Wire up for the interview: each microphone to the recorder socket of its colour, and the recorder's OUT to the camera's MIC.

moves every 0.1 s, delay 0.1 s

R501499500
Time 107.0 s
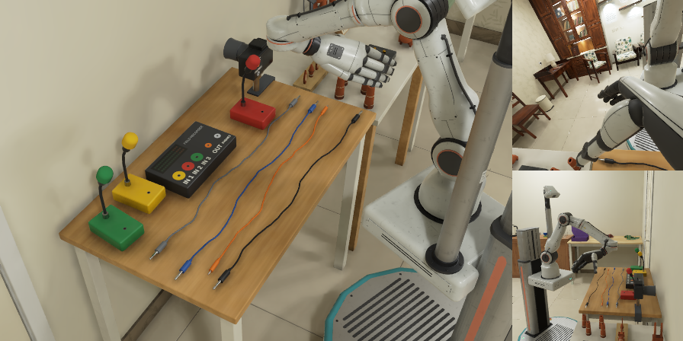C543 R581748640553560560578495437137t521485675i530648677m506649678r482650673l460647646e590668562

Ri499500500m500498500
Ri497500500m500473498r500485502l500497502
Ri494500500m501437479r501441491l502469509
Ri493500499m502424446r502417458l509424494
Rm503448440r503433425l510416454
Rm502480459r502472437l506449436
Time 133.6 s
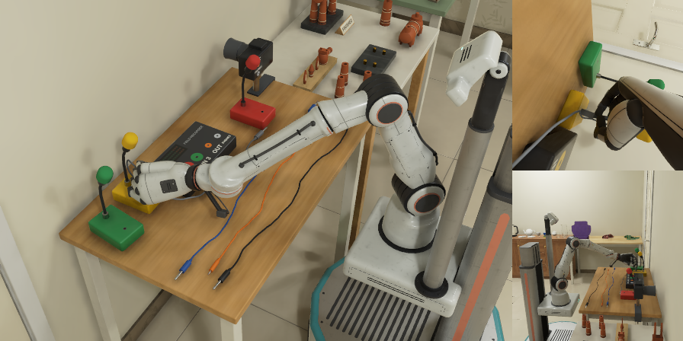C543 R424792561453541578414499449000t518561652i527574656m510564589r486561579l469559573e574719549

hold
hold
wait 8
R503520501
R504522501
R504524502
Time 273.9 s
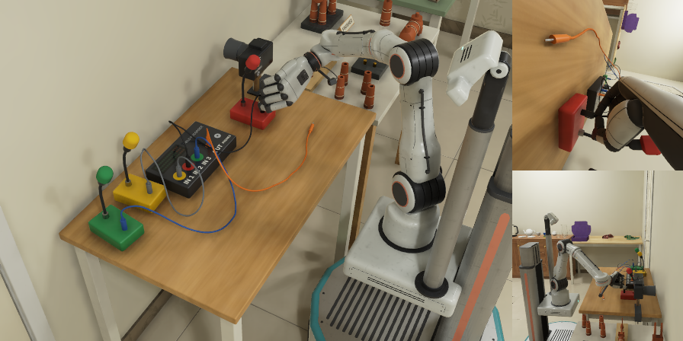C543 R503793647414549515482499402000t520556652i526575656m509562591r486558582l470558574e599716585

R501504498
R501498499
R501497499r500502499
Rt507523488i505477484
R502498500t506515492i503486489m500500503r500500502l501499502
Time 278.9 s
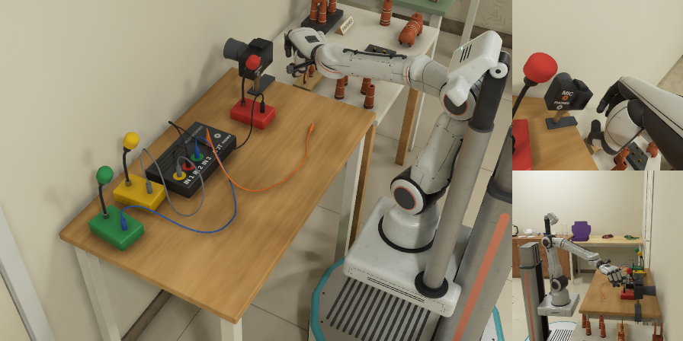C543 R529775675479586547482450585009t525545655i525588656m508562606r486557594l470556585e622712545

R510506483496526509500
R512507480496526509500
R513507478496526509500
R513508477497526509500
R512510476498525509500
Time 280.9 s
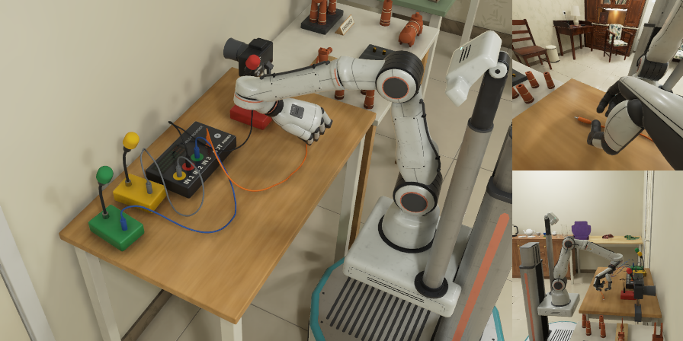C543 R541803627517586548595498468009t525545655i525588656m508562606r486557594l470556585e587715567

hold
hold
R500499501500500500500
hold
hold
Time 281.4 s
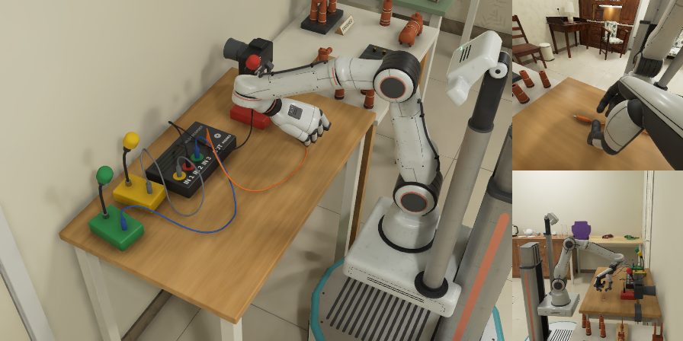C543 R540804627518586547594500466009t525545655i525588656m508562606r486557594l470556585e586715567

hold
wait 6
R505501507
R508503515500499501500
R510509518500498501500
R509515517500498500500
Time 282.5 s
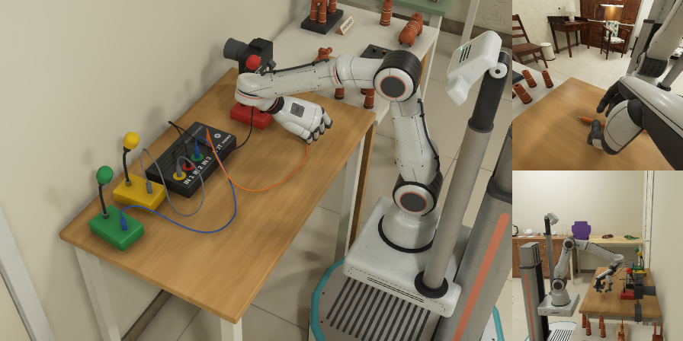C543 R542805631516587547594500467009t525545655i525588656m508562606r486557594l470556585e586715568

R506516511
R504515506500499500500
R502512502
R501508500500499501500
hold
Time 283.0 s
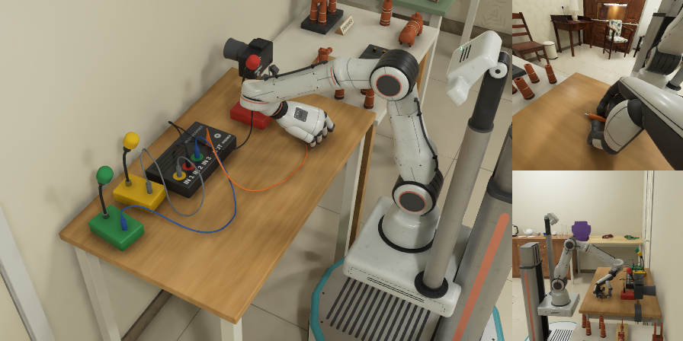C543 R544813636516586548595500469008t525546654i525588656m508562606r486557594l470556585e585716570

R501503500
Rt499500501
hold
Rt499502501i500498501
Rt499504501i500496501
hold
Rt499504500i500496500
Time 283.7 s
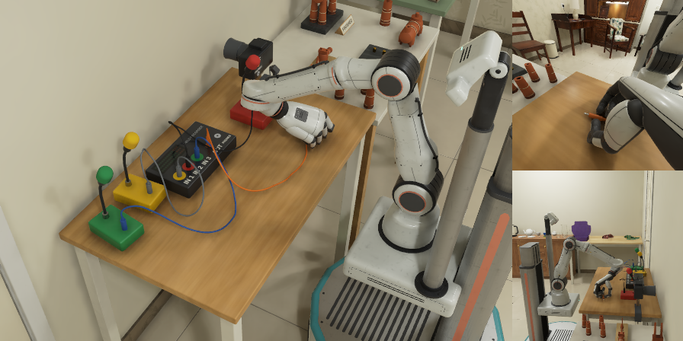C543 R544813636515587548595501469005t526548655i526585656m508562605r486557594l470556585e585716570

Ri500496500
Ri500496500
Rt498503500i500496500
Ri500496501
Rt498503501i500496501
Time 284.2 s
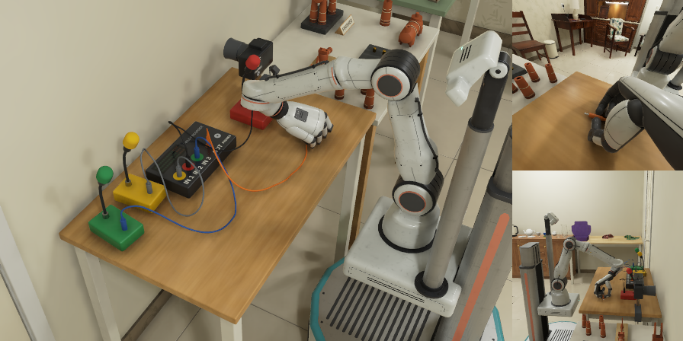C543 R544813636515587548595501469000t526551654i526581656m508562605r486557594l470556585e585716570

Rt499503501i501496501
Rt499501499i500498499r500500499
Rt500506496i501494496m500500496r500500496l500500497
R501503500t500510495i501490494
Rt501511495m500500495r500500496l501501496
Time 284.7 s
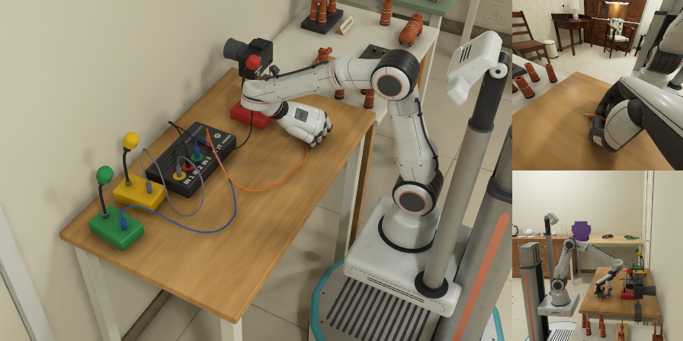C543 R544814636515587548595501469000t526553653i526578655m509562603r486557592l470556583e585716570

Rt500511495i502490495m500500495r500500496l501501496
R501498499t500512495r500500496
R501494499m500500496r500501496l500501497
R501490500t501510496i502491496m500500496r500501496l500501497
R501487500t501506498i501494498m500500496r499501496l500501497
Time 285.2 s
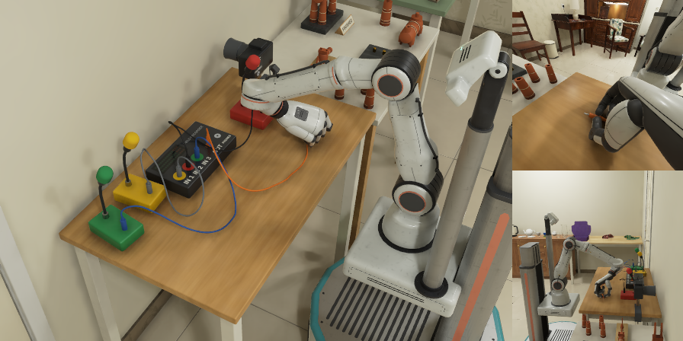C543 R545812636515587548595501469000t525553654i526578656m509562596r486557586l470558577e586716570

R500486500t500504498i500496498m500500496r499501496l500501497
R500485500m500501496l500501497
R501487500r500502498
R501490500t501506498i501495498m500502498r500502498
R501495500
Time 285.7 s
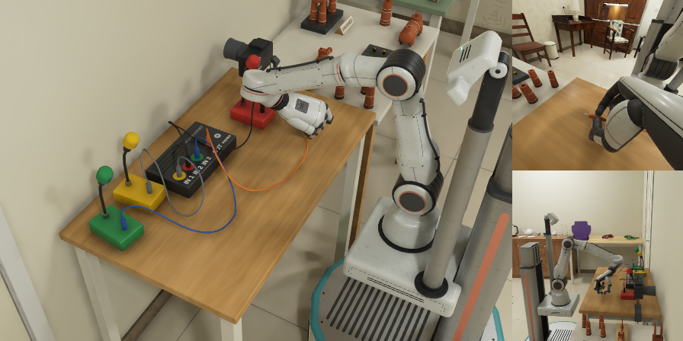C543 R545805636515587547595501469000t525553654i526578656m509563590r486559581l469559573e588715568

Rr499502499
hold
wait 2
R501495501500497500500
R503490502499493501500
R505484505499488502500
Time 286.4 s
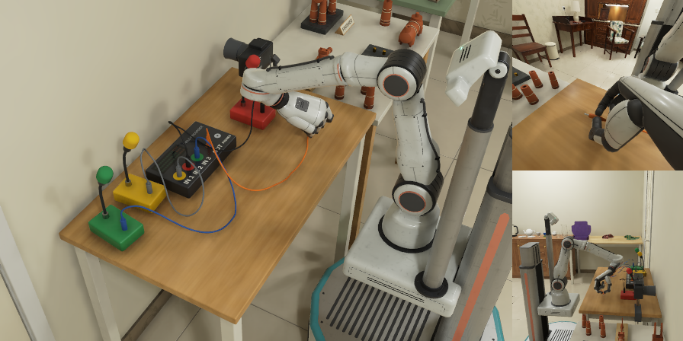C543 R545803636514587548596500471000t525553655i526578657m509564589r485561580l469559573e589714568

R506479508498484503500
R504477512498481504500t501507497i501494497
R501477516498479504500t501508496i501492496
R496479518499479503500t502509495i502491495
R492480520499479503500t502511495i502490495
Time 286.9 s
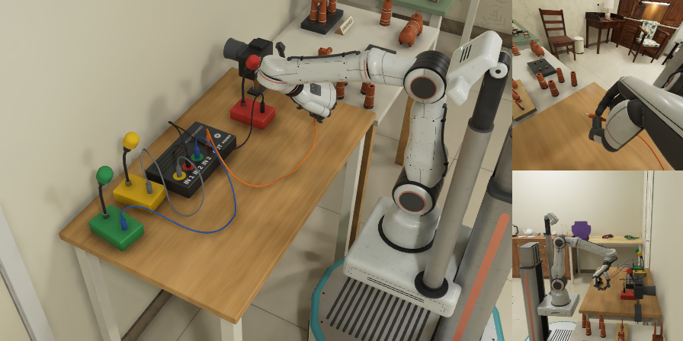C543 R545793641494589546600506502000t525553655i526578657m509564589r485561580l469559573e604711561

R488483521499479503500t502512494i502489494
R484485522499479503500t502513494
R481487522499479503500
R479489522500479503500
R478489522500479504500
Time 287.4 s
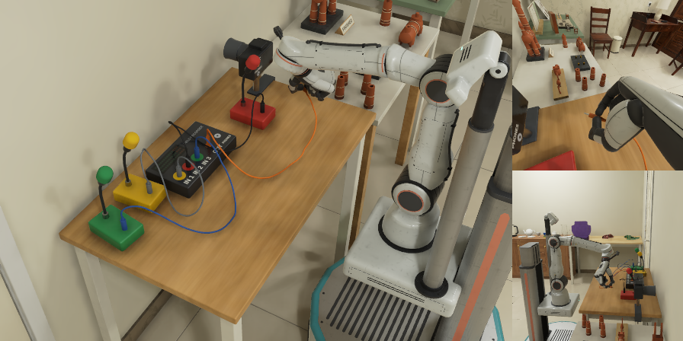C543 R537784652473589536591511541000t525554655i526578657m509564589r485561580l469559573e612711557

R477490522500479504500
R476491522500479503500
R475492522500479503500
R475494521501480504500
R478495518501482504500
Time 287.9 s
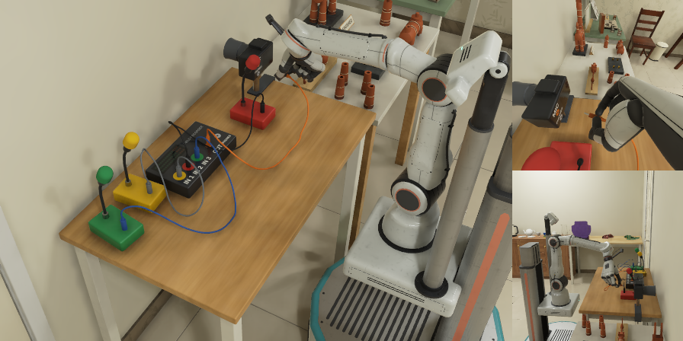C543 R523779664457588520567516573000t525554655i526578657m509564589r485561580l469559573e610711558

R483497513501487503500
R488499508501492502500
R494499504501496502500
hold
Rt502511494i502490495l500500499
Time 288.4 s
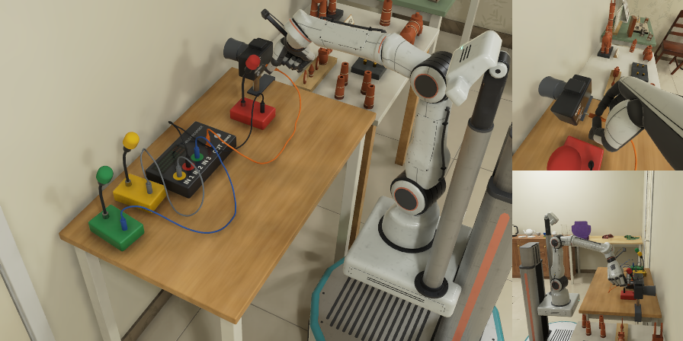C543 R514778670451586510548517586000t525554655i526578657m509564589r485561580l469559573e608711560

Rt501507496i501494497m500500499r500501499
Rt501505497i501495498
hold
hold
hold
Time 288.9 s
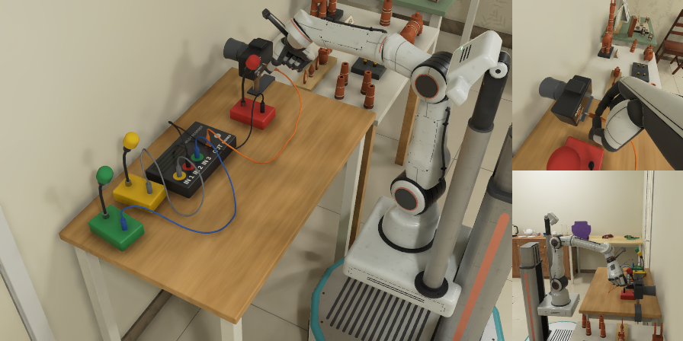C543 R514778670450586511548517586000t526553655i526578657m509564588r486562579l468559572e608711560

R496499501499500498500
R493499502498500496500
R494500503498499496500
R496501503498499497500t501507497i501494497m500500501
R498502502t501506497i501495497
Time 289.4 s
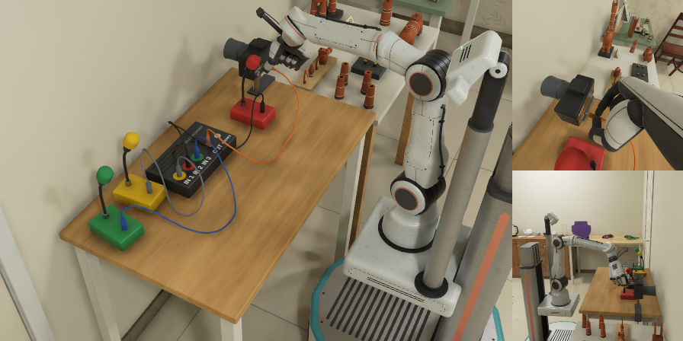C543 R512778670454588509549517586000t526553655i526578657m509564588r486562579l468559572e605711563

R498503502
R499502502
R499502502
R498500502
R497498501
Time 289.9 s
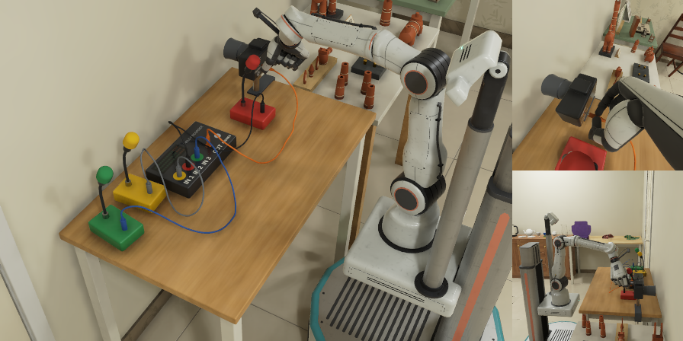C543 R511780672455589507549517586000t526553655i526578657m509564589r486562579l468559572e602712565

hold
R499499500t501507497i501494497
Rt501508496i501492496
Rt502509495i502491495
R500499500t502511495i502490495
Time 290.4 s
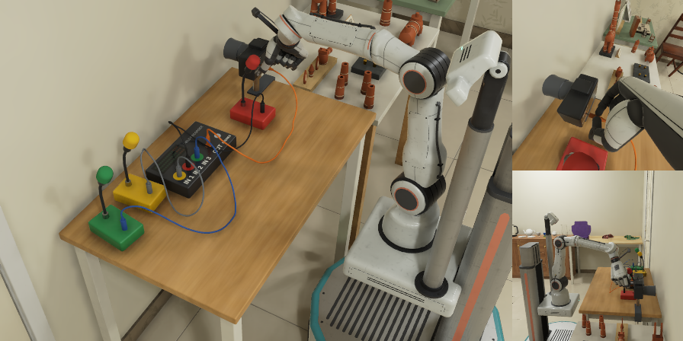C543 R510779672455589508549517586000t525554655i526578657m509564589r486562579l468559572e602712566

Rt502512494i502489494
Ri502488494
hold
Rt503515492i503486492l501500501
R498499501t504523486i505479486r500499501
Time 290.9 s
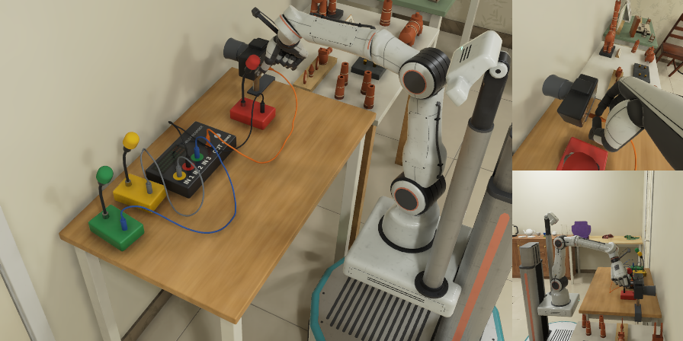C543 R510779672455589508549517586000t525554655i526578657m509564589r486562579l468559572e602712566

R497499502t504525485i505477484
R495499502t504526485i505476484
R495499502t503520489i504481489
R497499502t501507497i501493497
R499499500t500499500i500501500
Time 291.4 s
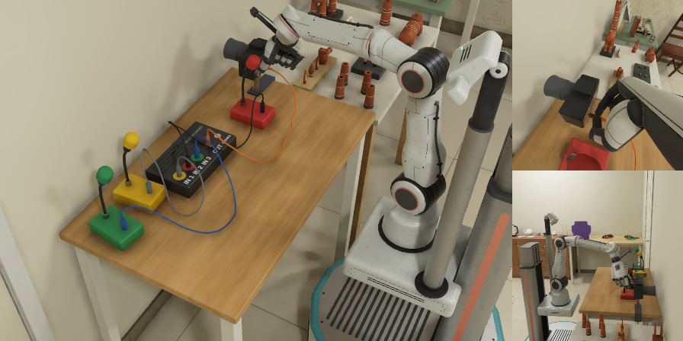C543 R509779673455589507549518585000t525554655i526578657m509564589r486561580l469559573e601712567

R500499500t501498500
R501500499t501497500i500502500
R506503496t500497500i499503500
R512505492t500494500i499507500m500499502r500499502l500499502
R514505491t500496500i499507499m500499508r500498506l501498505
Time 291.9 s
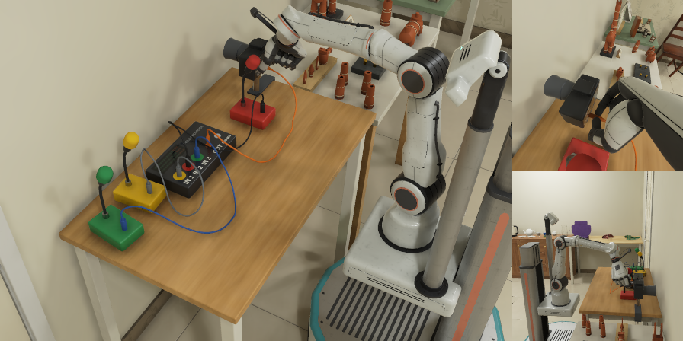C543 R510780672455589507549517586000t525551655i526581657m509564589r486561580l469559573e602712566

R513504492m500499508l501499504
R508502495i500501500m500500509r500496506l501498507
Rt499500500m500502505r500497505
Rm500500503r500498504l501499506
Rt499504500i500497500m500499505r500501505
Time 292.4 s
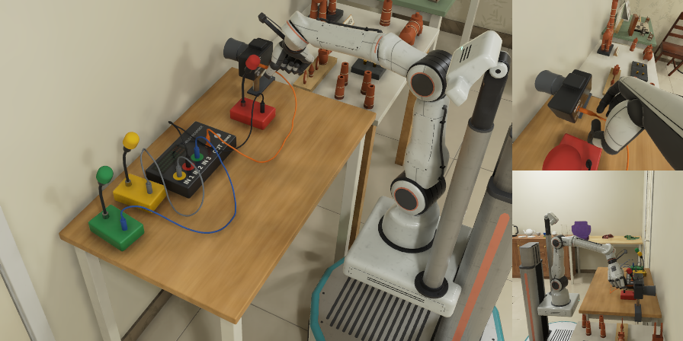C543 R514782669455589508549517586008t525547655i525587657m509563600r486556589l469556581e606711562

Rt500505500i500495500
Ri500495500m500499503
Rt501503500i501494500
Rt500503500i501494500
Ri501494500
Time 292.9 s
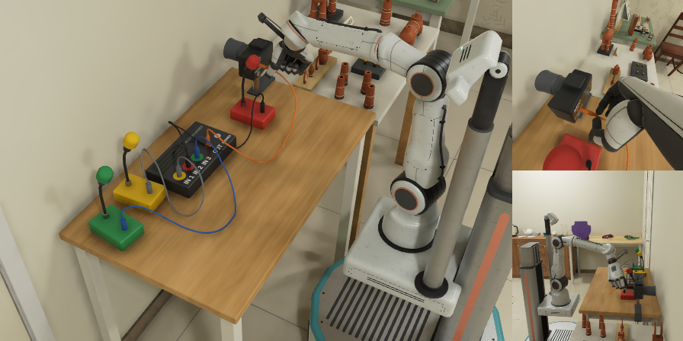C543 R514782669455589508549517586000t524552655i526582657m509562605r486557594l470556584e606711562

Rt500503500i501494500
Rt500504500i500499499
Rt500505500
Rt500506499
Rt500505499
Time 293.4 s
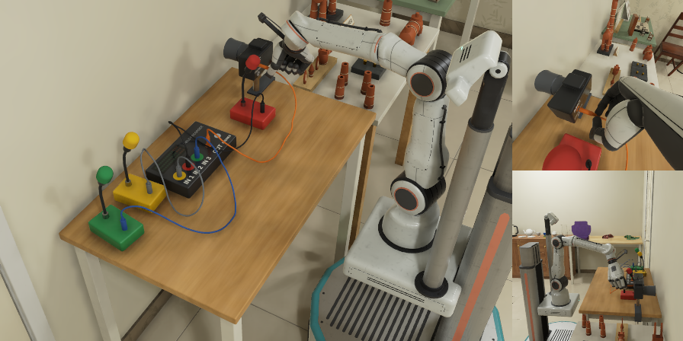C543 R514782669455589508549518586000t524555656i526579658m509562605r486557594l470556584e606711562

Rt501504497i501494497
Rt502510494i502488494m500500496r500501496l500500497
Rt502512493i502486492m500499495r500500496l501500496
Rm500500495r500500496l501501496
R497498501t502514493i503486492m500500495r500500496l501501496
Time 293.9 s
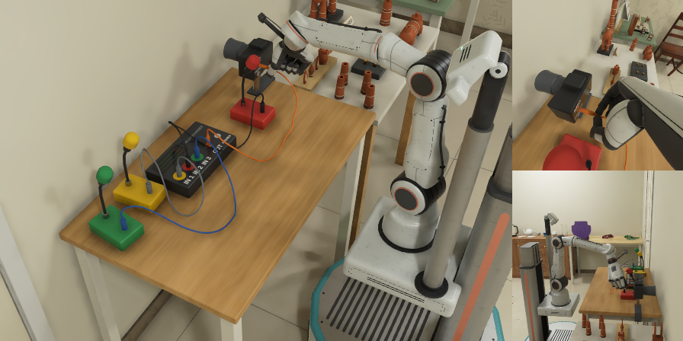C543 R514782669455589508549518586000t524557654i526578657m509562602r486557591l470556582e606711562

R493497503t502515492i503485491m500500496r500500496
R490496505t503516491i504483490m500500496r500501496l500501497
R487496506t503519490i504481489m500500496r500501496l500501497
R486497506t504521488i505479487m500500496r500501496l500501497
R484497507t505523486i505477485m500500496r499501496l500501497
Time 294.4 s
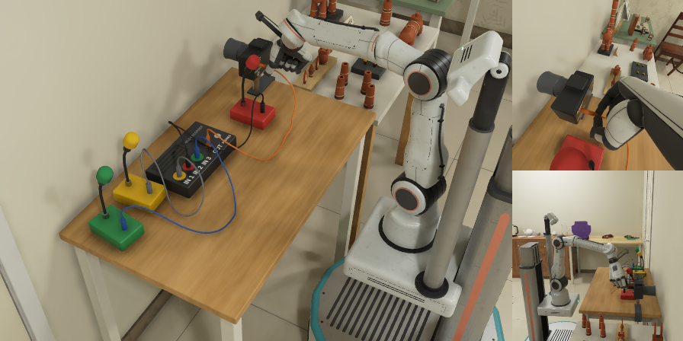C543 R513781670455589508549518585000t524557654i526578656m509562595r486558584l470558576e604712564

R485497505t506525486i506475484m500501497l500501497
R486496503m500501498r499502498l500501498
Rm500502498
Rr500502499
R488497507
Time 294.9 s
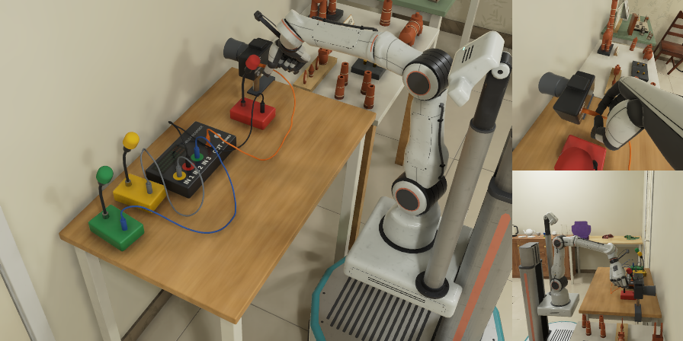C543 R511781670454588508550518585000t522558653i526578656m509563590r485560580l469559573e603712565

R489497508
hold
R489496505
hold
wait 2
R496496502
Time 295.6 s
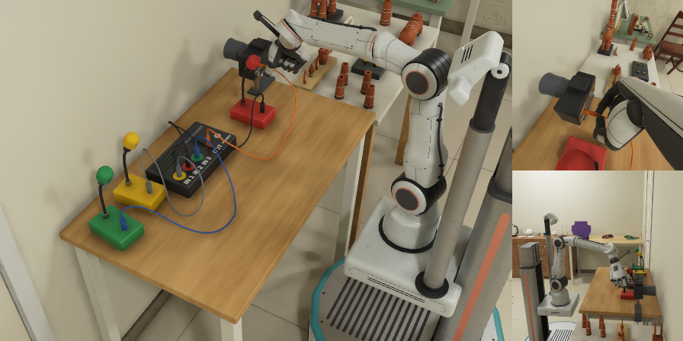C543 R511781671454589509550518584000t518559652i526578656m509564589r486560580l469559572e602712565

R502496499
R502496499
R501496499t509522487i505476484
R501496499t508515492i504483489m500500503r500499502l501499502
Rt506500498i501497496m500499506r500499505l501498505
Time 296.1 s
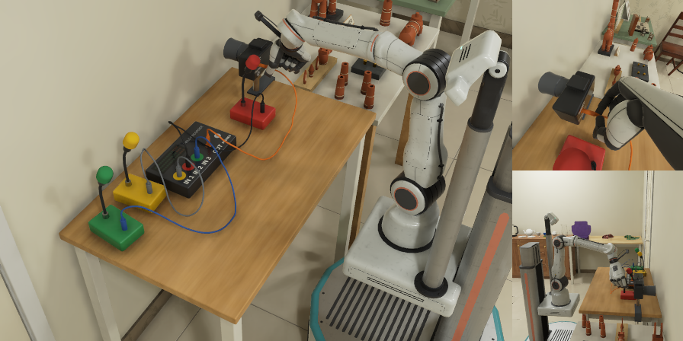C543 R512781670455589508549518585000t519559653i526578657m509564589r486560580l469559572e604711564

Rt504489501i499507499m499499510r500497512l502496508
Rt505488502i499508500m499499507l501498509
R501498500t504490502i499508500l500499506
Rt502496501i500503500m500500503r500500503
Rt501500500m500500503l500500502
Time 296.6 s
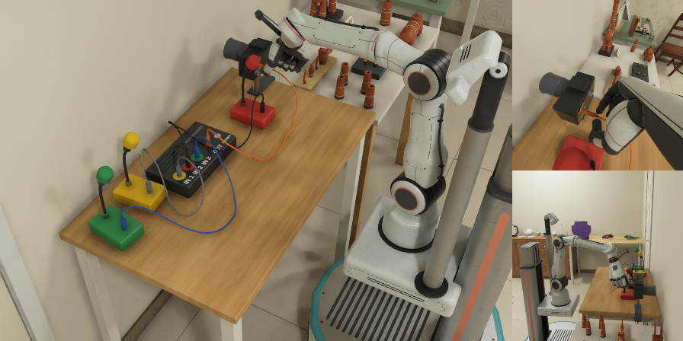C543 R512780670455589508549517586006t524547654i525586657m509562599r486557592l470556583e604711564

R501499500t500499500i500501500m500500503l501500501
R502494500t499498500i499502500m500500503
R504488500m500500503
R506481500m500500503
R507478501
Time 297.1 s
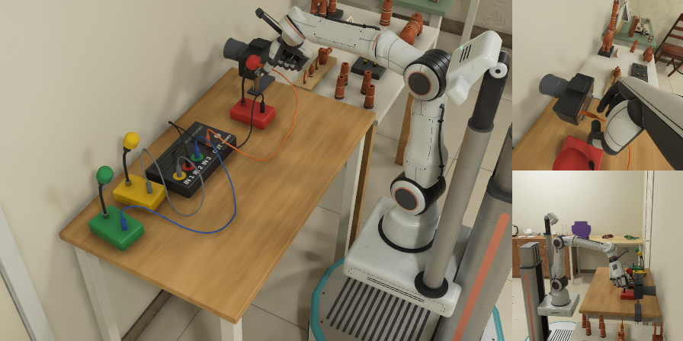C543 R513778670455589508549517586010t524545655i525589656m509562604r486557594l470556584e605711563

R506481501
R504486500
R502493500
hold
hold
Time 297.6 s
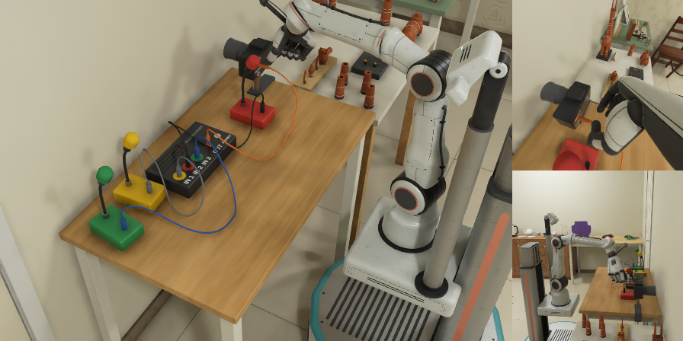C543 R515770671455589508549517586011t524544655i525590657m509562605r486557594l470556584e606711562

hold
R506493500t500497500i500502500
R512484501t499492500i499508500
R517472500t499487503i498513503
R520463498500500499500t497486510i498510508
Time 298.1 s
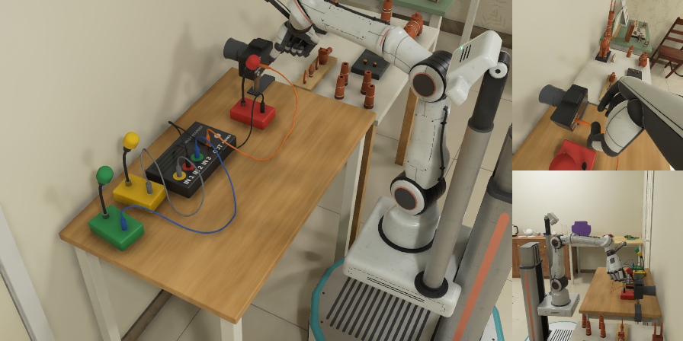C543 R519765671455589508549517586019t523539655i524595657m509562605r486557594l470556584e607711561

R520453494t497491509i498508509
R519449491t497496505i499505506
R517452490500500500500t498499502
R513458491
R509469493
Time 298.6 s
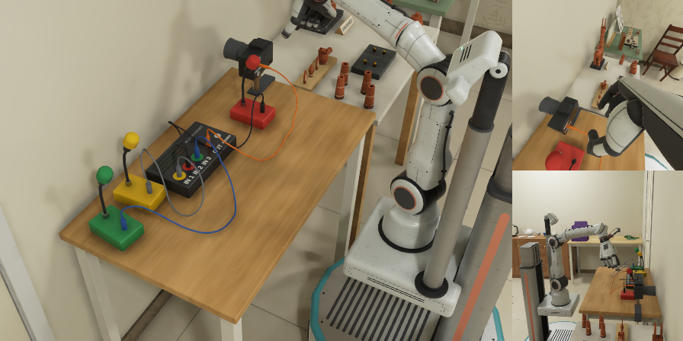C543 R529740667455589508549517585037t520527665i522607667m509562606r486557594l470556584e611711557

R506480495t502499500
R503491498
R501497500
hold
R500500500500500501500
